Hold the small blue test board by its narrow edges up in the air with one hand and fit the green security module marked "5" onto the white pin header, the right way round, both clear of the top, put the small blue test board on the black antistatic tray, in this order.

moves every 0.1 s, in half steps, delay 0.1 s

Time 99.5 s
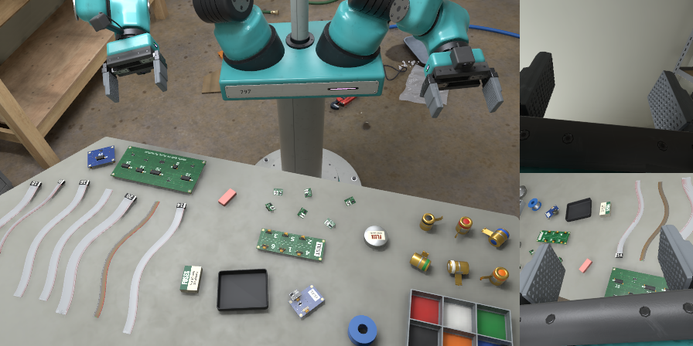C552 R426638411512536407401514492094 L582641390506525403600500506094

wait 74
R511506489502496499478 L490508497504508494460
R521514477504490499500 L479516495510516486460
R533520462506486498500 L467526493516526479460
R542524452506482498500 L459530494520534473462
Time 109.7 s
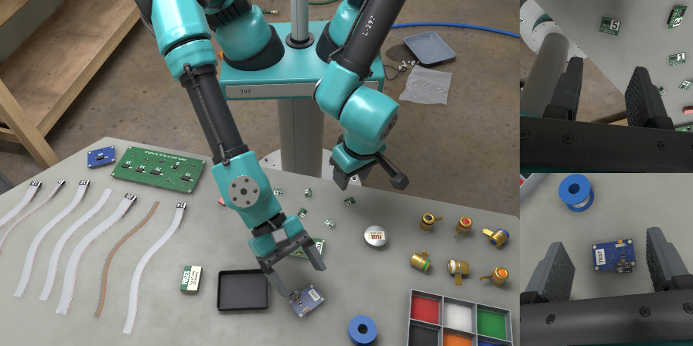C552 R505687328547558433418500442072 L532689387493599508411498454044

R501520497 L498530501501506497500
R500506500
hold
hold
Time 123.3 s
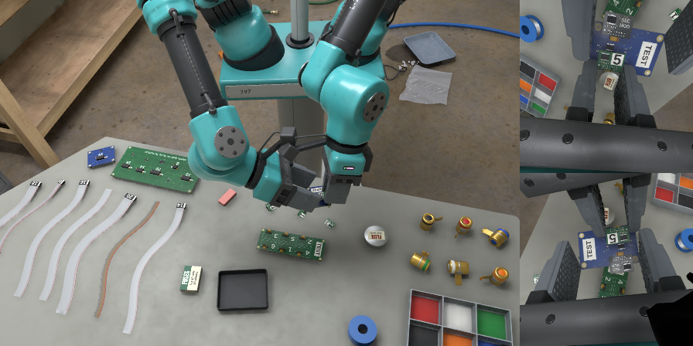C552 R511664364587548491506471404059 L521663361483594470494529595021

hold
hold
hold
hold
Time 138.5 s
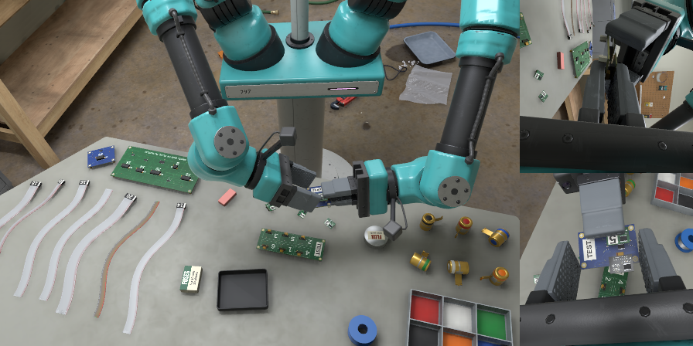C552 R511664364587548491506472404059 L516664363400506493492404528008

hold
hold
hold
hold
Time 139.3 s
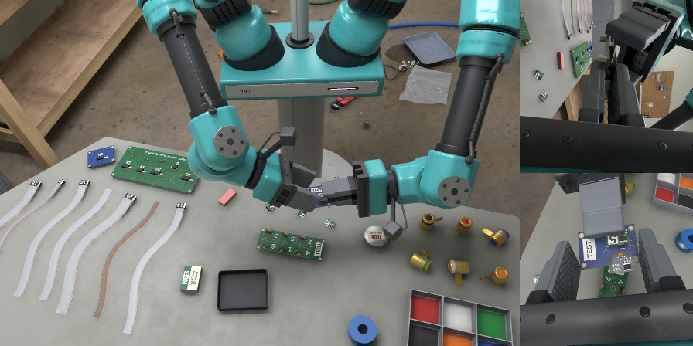C552 R511664364587548491506472404059 L516664363400506493492404528008

hold
hold
hold
hold
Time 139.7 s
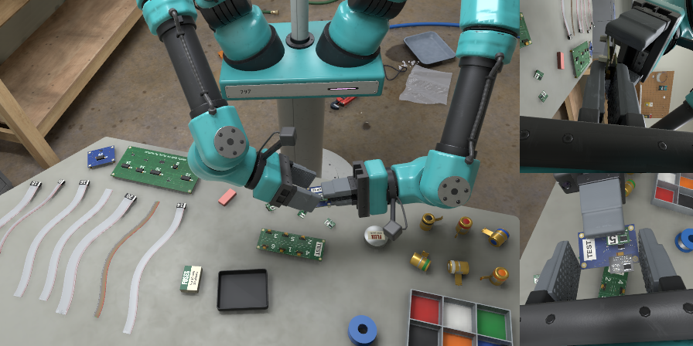C552 R511664364587548491506472404059 L516664363400506493492404528008

hold
hold
hold
hold
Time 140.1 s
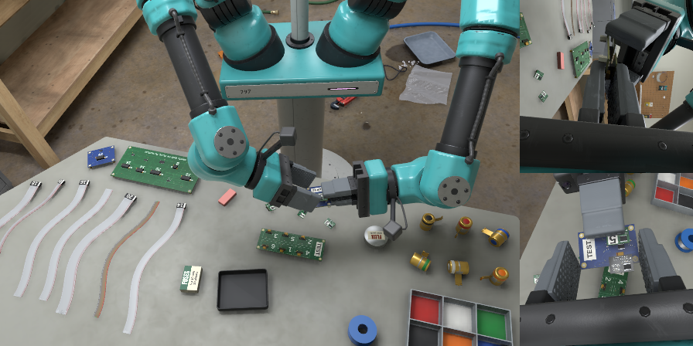C552 R511664364587548491506472404059 L516664363400506493492404528008

hold
hold
hold
hold
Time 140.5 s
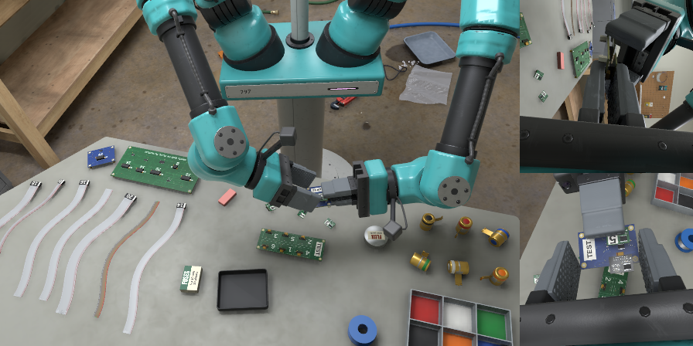C552 R511664364587548491506472404059 L516664363400506493492404528008

hold
hold
hold
hold
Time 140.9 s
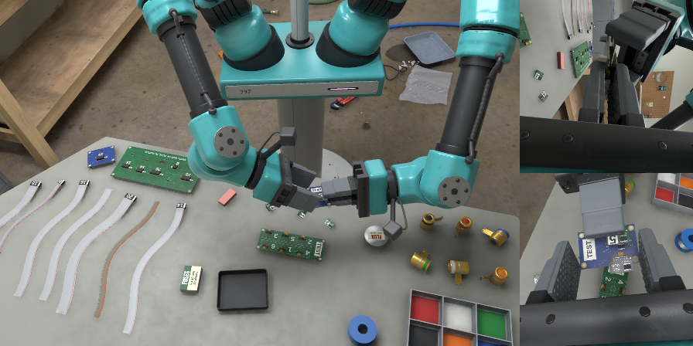C552 R511664364587548491506472404059 L516664363400506493492404528008

hold
hold
hold
hold
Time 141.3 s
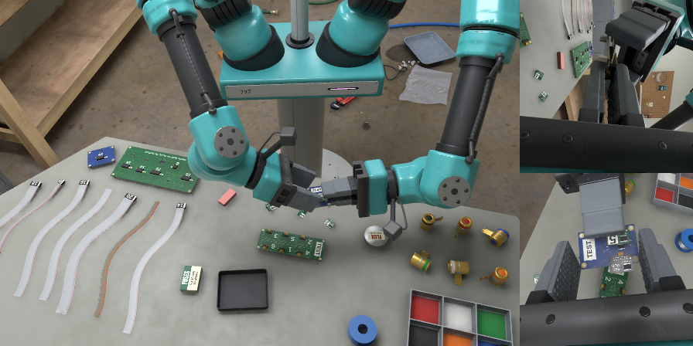C552 R511664364587548491506472404059 L516664363400506493492404528008

hold
hold
hold
hold
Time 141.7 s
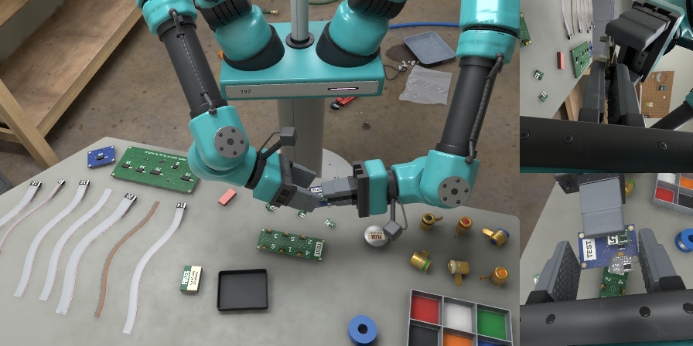C552 R511664364587548491506472404059 L516664363400506493492404528008

hold
hold
hold
hold
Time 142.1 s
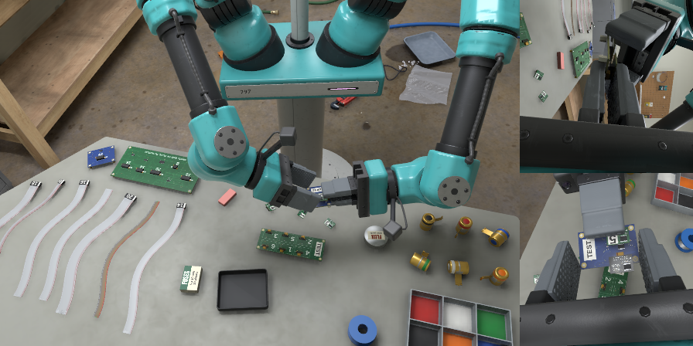C552 R511664364587548491506472404059 L516664363400506493492404528008

hold
hold
hold
hold
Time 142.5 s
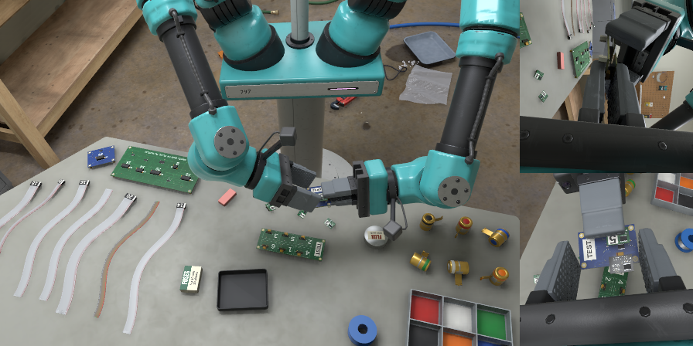C552 R511664364587548491506472404059 L516664363400506493492404528008

hold
hold
hold
hold
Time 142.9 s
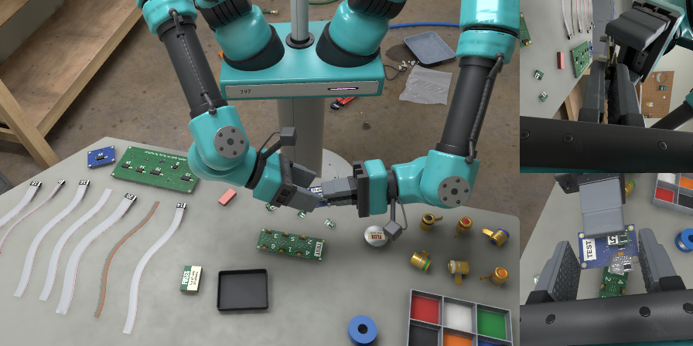C552 R511664364587548491506472404059 L516664363400506493492404528008

hold
hold
hold
hold
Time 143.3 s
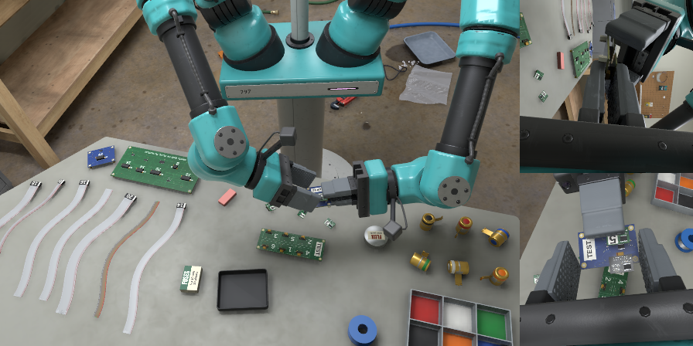C552 R511664364587548491506472404059 L516664363400506493492404528008

hold
hold
hold
hold
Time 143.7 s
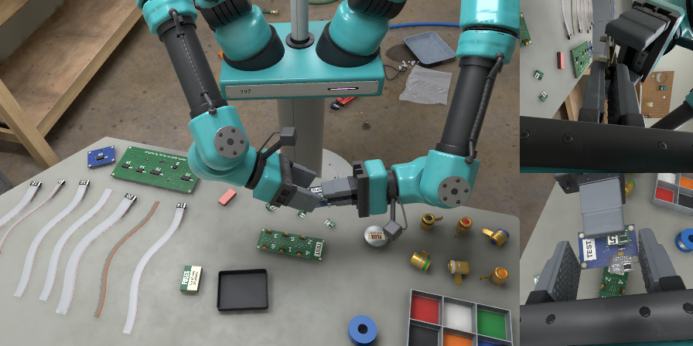C552 R511664364587548491506472404059 L516664363400506493492404528008

hold
hold
hold
hold
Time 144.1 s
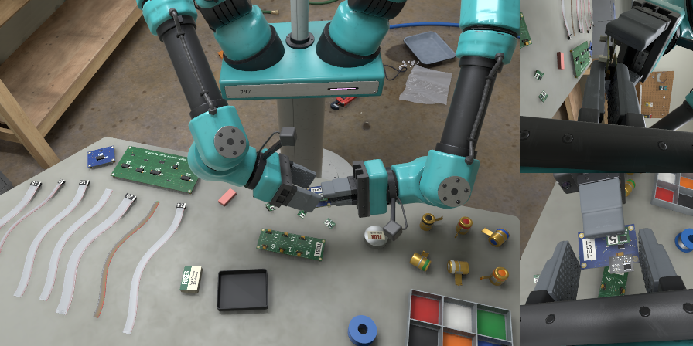C552 R511664364587548491506472404059 L516664363400506493492404528008

hold
hold
hold
hold
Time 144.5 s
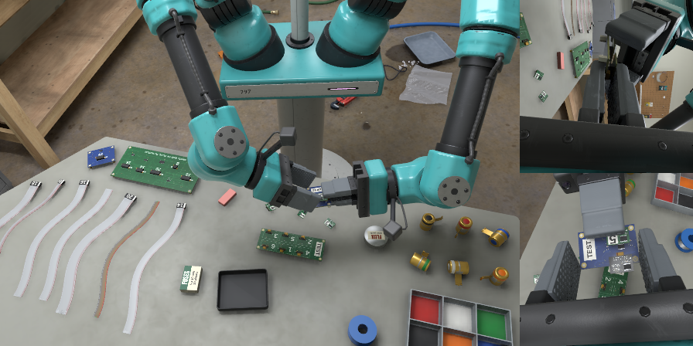C552 R511664364587548491506472404059 L516664363400506493492404528008

hold
hold
hold
hold
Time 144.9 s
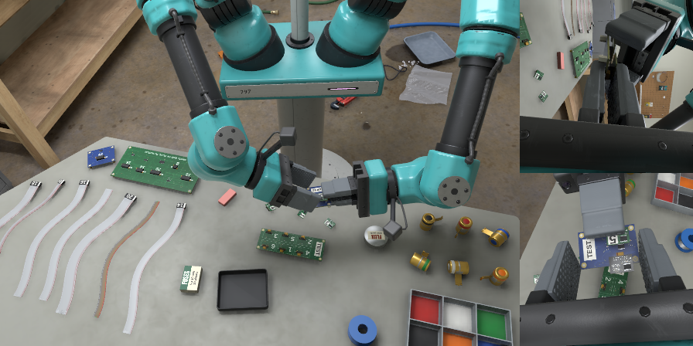C552 R511664364587548491506472404059 L516664363400506493492404528008

hold
hold
L500500500501500502520
hold
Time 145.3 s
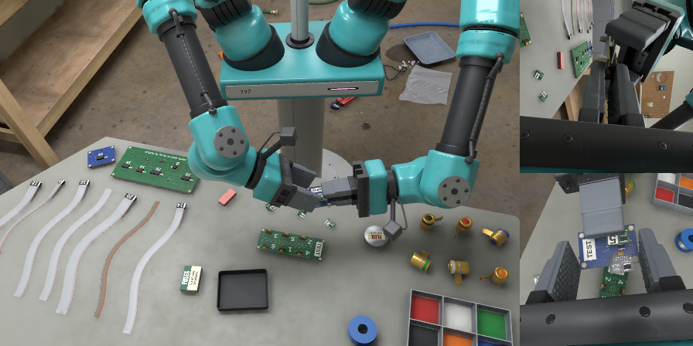C552 R511664364587548491506472404059 L516664363400506493492404528008

L500500500500500500500
hold
hold
hold
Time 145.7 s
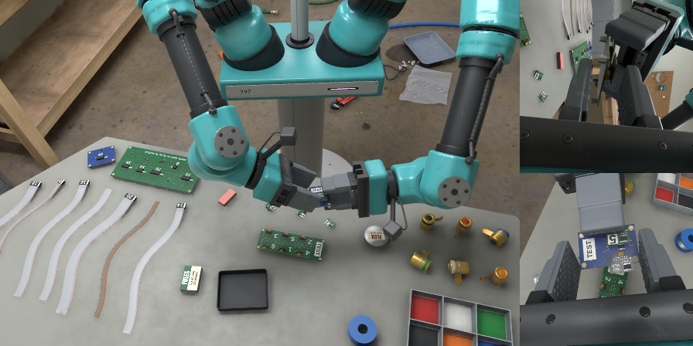C552 R511664364587548491506471404059 L516664363400506493492404528028

L503500501
L513498501
L526498501
L544498503
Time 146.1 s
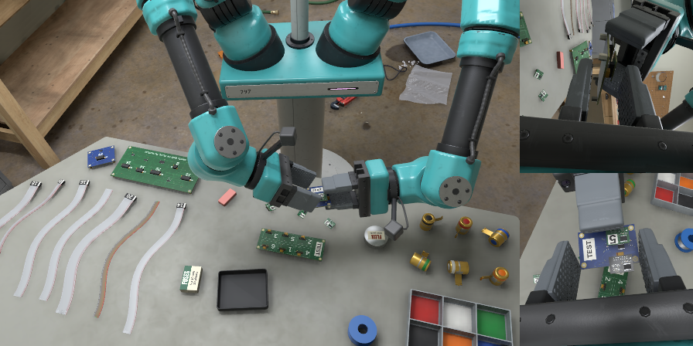C552 R511664364587548491506471404059 L518664363400506493492404528028

R497502499501502502500 L558492506
R493506494504510505500 L566476518
R487510488509520507500 L569460530
R478516482514532510500 L570452533
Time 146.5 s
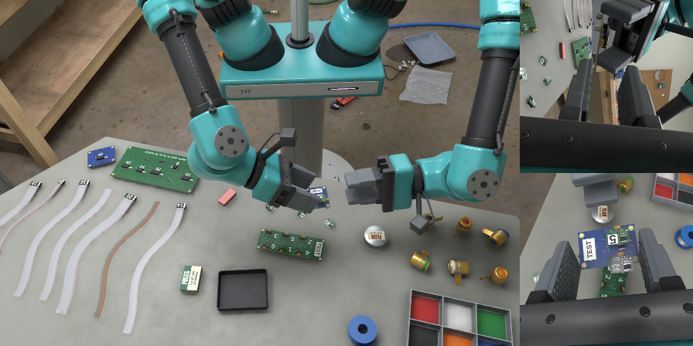C552 R510664364586550489503473404059 L529661365400506493492404528028

R471524479518542513500 L563456530
R465528475518550513500 L536476516
R460528472517556511500 L511494507
R457526471516558509500
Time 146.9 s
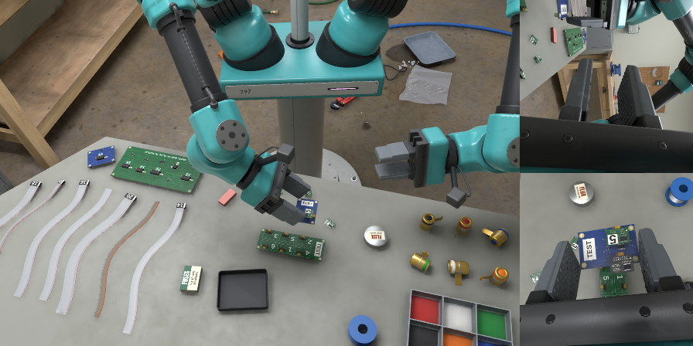C552 R503670358573561469471486405059 L541653371400506493492404528028

R457526471514560508500
R458526473510560505500
R454526474507562502500
R453524473504560499500
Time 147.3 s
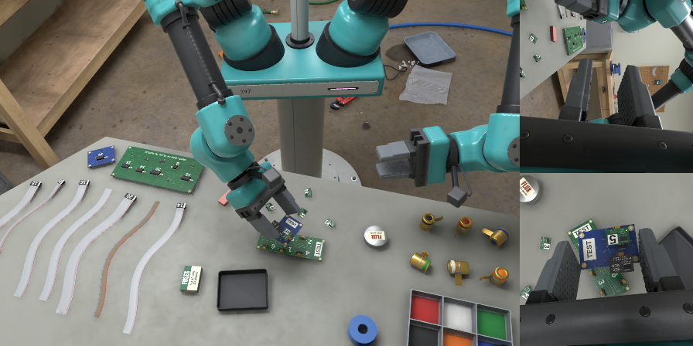C552 R495675353554567450438492422059 L541653371400506493492404528028

R454524474501560497500
R457520478496556495500
R460518479493552494500
R463516480489548493500
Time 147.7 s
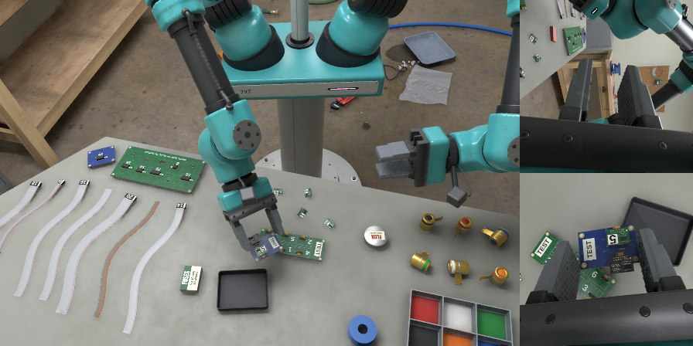C552 R484681347527567431409495460059 L541653371400506493492404528028

R460516479486548490500
R466514483486542490500
R474510486488532492500
R484506491492520495500
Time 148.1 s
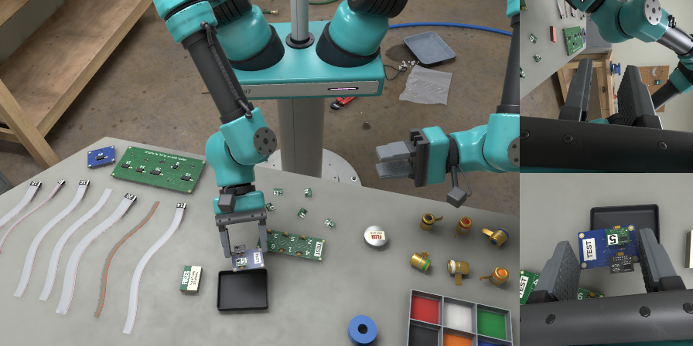C552 R476684343506559420400499492059 L541653371400506493492404528028

R492502496497510499500
hold
R500500500500500500500
hold
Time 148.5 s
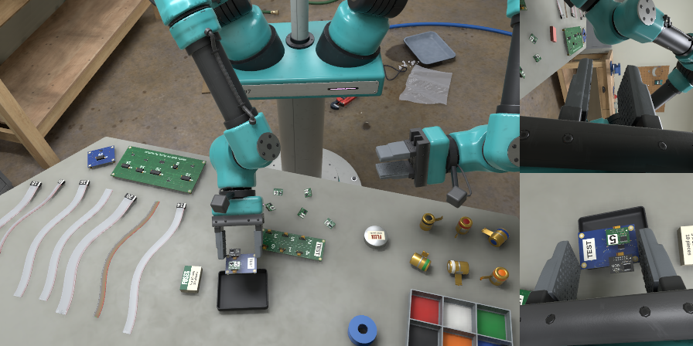C552 R474684342501557418400500499059 L541653371400506493492404528028

hold
hold
hold
hold
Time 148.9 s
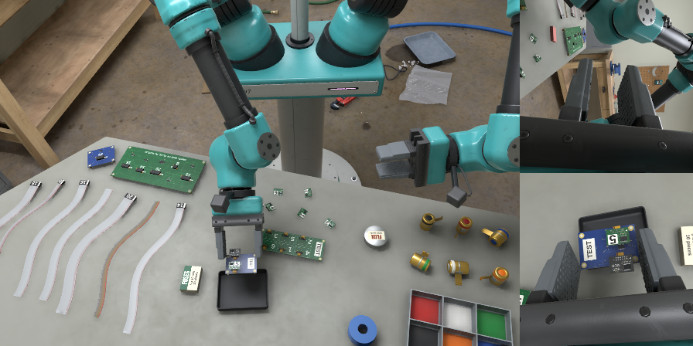C552 R474684342501557418400500498059 L541653371400506493492404528028

hold
hold
hold
hold
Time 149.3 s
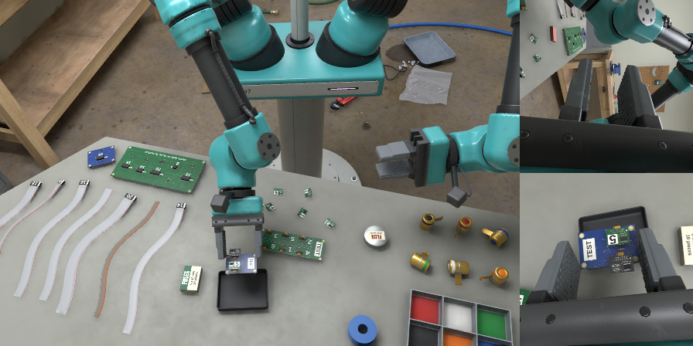C552 R474684342501557418400500498059 L541653371400506493492404528028

hold
hold
hold
hold
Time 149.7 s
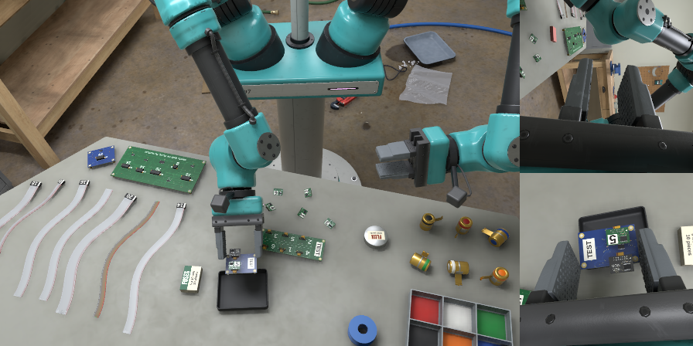C552 R474684342501557418400500498059 L541653371400506493492404528028

hold
hold
hold
hold
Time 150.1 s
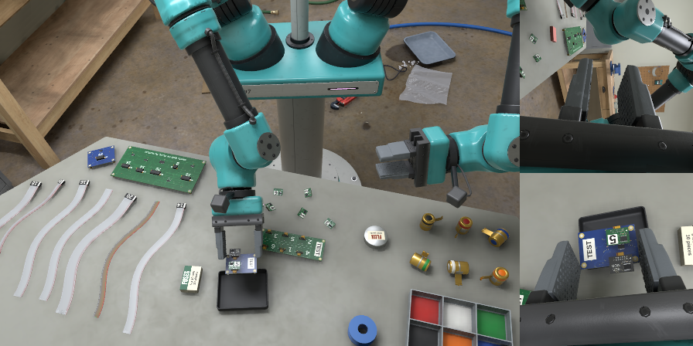C552 R474684342501557418400500498059 L541653371400506493492404528028

R498514484
R496530465500498500500
R495536459
R497532463500498500500
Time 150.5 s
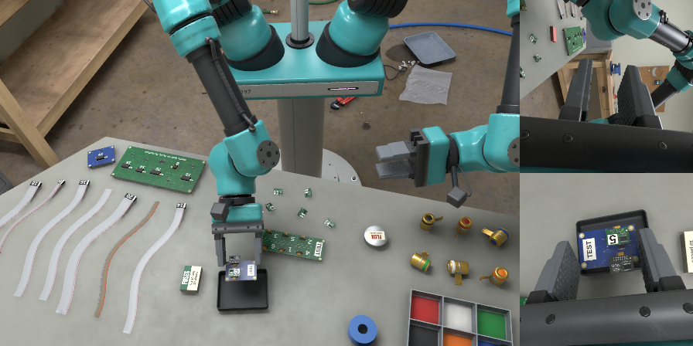C552 R474689337502557418400500498059 L541653371400506493492404528028

R499532475
R498528490
R499524498
R500522500
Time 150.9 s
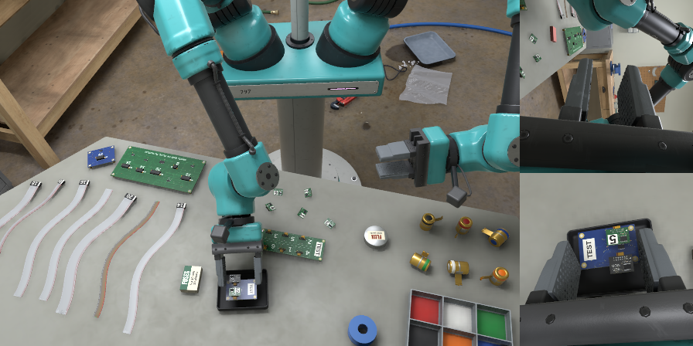C552 R473694333503558418400500497059 L541653371400506493492404528028

R502516499
R500508500
R500504500
hold
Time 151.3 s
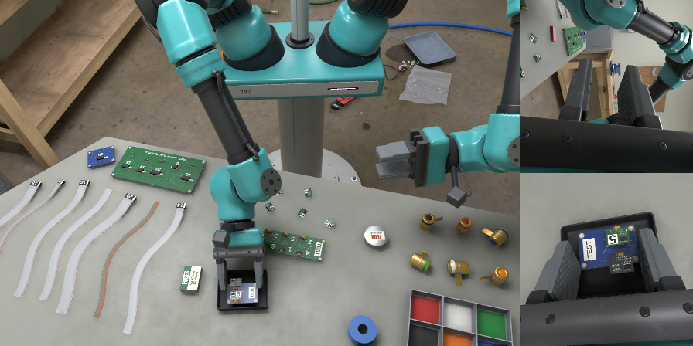C552 R473698333503557418400500497059 L541653371400506493492404528028

R500502500
hold
hold
hold
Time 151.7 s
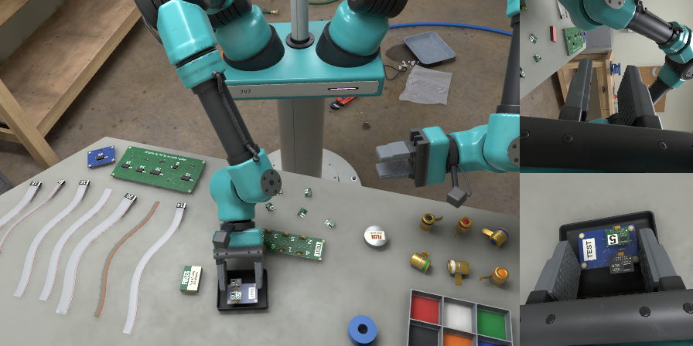C552 R473698333503557418400500497059 L541653371400506493492404528028

hold
hold
hold
hold
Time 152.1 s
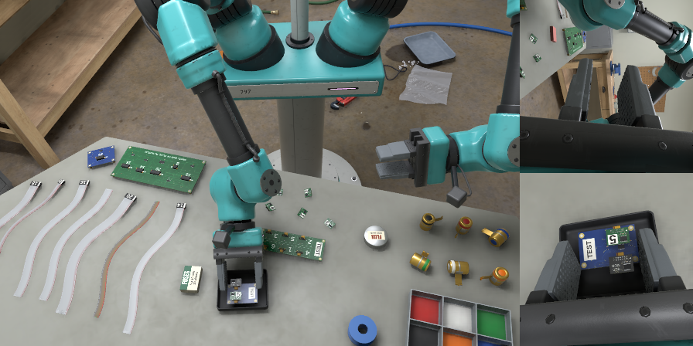C552 R473698333503557418400500497059 L541653371400506493492404528028

hold
hold
hold
hold
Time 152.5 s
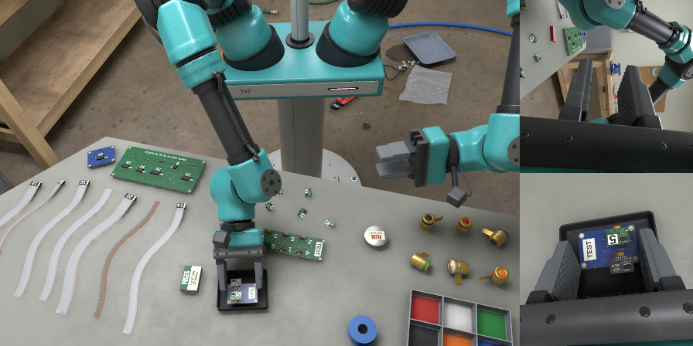C552 R473698333503557418400500497059 L541653371400506493492404528028

hold
hold
hold
hold
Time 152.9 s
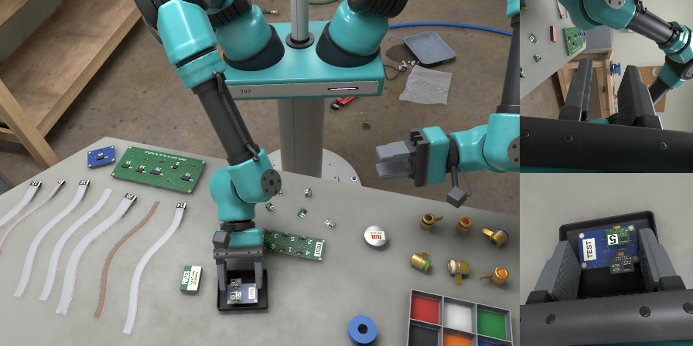C552 R473698333503557418400500497059 L541653371400506493492404528028

hold
hold
hold
hold
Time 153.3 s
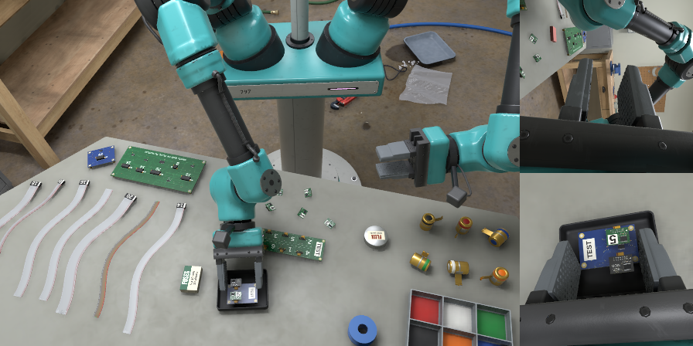C552 R473698333503557418400500497059 L541653371400506493492404528028

hold
hold
hold
hold
